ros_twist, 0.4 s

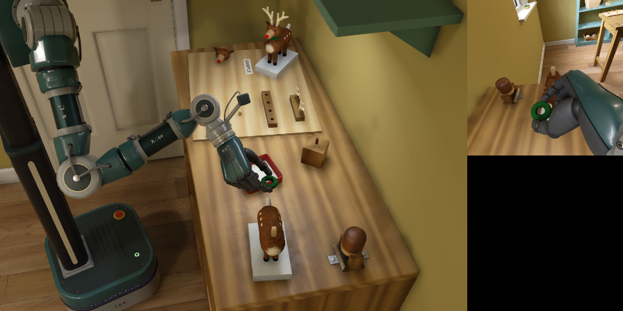R 397 -597 167, 62 -37 -70, -51 -86 0, 24, tips 15 16 125, 15 66 126, 6 44 68, -10 42 60, -22 40 54. Base. Camera -16 -1207 1028, 32 61 -72, 88 -47 0

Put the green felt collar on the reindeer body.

twist: {linear: {x: -0.094, y: -0.187, z: 0.040}, angular: {x: 0.01, y: -0.01, z: -0.13}}
gripper: {position: 0.009}
thumb: {thumb_x: 0.000, thumb_y: 0.000, thumb_z: 0.000}
index: {index_x: 0.000, index_y: 0.000, index_z: 0.000}
middle: {middle_x: 0.000, middle_y: 0.000, middle_z: 0.000}
ring: {ring_x: 0.000, ring_y: 0.000, ring_z: 0.000}
little: {little_x: 0.000, little_y: 0.000, little_z: 0.000}
cmd_vel: {linear: {x: 0.000, y: 0.000}, angular: {z: 0.000}}
